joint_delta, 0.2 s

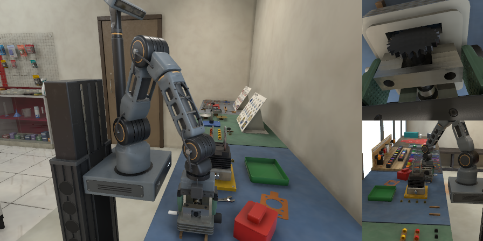R joints 35 19 129 0 33 -125, 344 -198 58, 0 0 -100, 100 2 0, 88. Torso joints 520. Base. Camera 382 -715 456, -16 96 -25, 99 17 1

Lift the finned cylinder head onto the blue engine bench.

R499501502498498502506 B500500500
